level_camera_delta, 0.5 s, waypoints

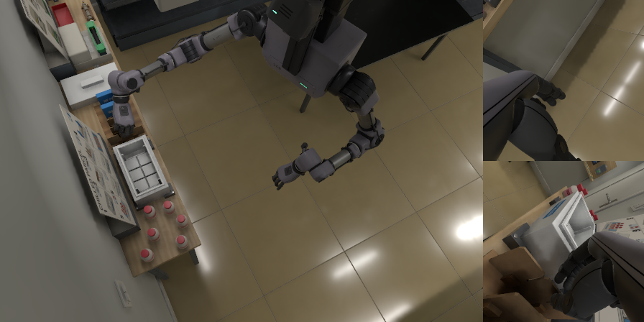R -399 1423 693, -34 90 -25, 47 -7 -88, 14, tips 15 33 124, 22 61 125, 5 61 125, -11 40 66, -27 38 60. L 320 1497 532, 33 94 1, 94 -33 10, 96, tips 15 12 123, 26 -105 124, 5 -106 125, -16 -106 122, -40 -102 103. Base. Camera 2369, 7 93 37, 100 -7 0

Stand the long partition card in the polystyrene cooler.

R500512500499500501496t500503500i500497500m500497500r500500500l500500500 L500501499t500500500i500500500m500500500 B500500500
